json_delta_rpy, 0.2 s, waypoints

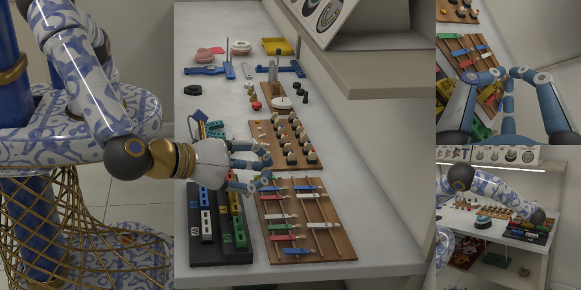R 427 -444 132, 91 28 -31, 40 -83 40, 9, tips 0 -14 146, 9 5 145, -11 7 146. Base. Camera 285 -1126 596, 8 85 -52, 100 -8 0

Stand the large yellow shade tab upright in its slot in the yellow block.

{"arm": {"position": {"x": -14.0, "y": -5.0, "z": 8.7}, "rotation": {"roll": 3.4, "pitch": -8.8, "yaw": -1.8}, "grip": 0.04, "thumb": {"thumb_x": 0.0, "thumb_y": 1.8, "thumb_z": -1.1}, "index": {"index_x": -0.2, "index_y": -0.2, "index_z": -0.1}, "middle": {"middle_x": 0.9, "middle_y": -1.6, "middle_z": -0.7}}}
